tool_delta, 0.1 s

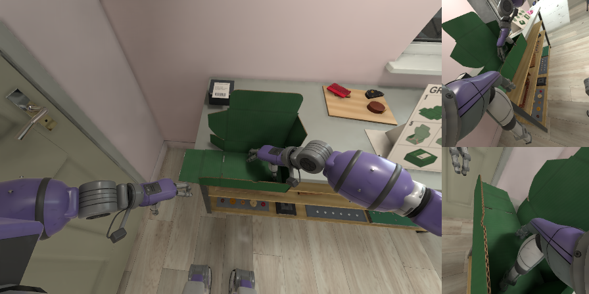R 154 568 297, -2 100 3, -73 -4 69, 96, tips 15 -12 123, 24 105 124, 7 105 125, -10 41 66. L -156 549 164, 6 100 3, -84 7 -54, 96, tips 15 12 123, 23 -105 125, 6 -106 125, -10 -40 66. Base. Head 5 55. Camera 1383, 0 82 57, 100 0 0

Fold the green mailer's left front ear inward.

R500498510504501500499t500502501i500500500m497508500r500500500 L499499500500500500500t500500500i500500500m500500500r500500500 B500500500 E499500
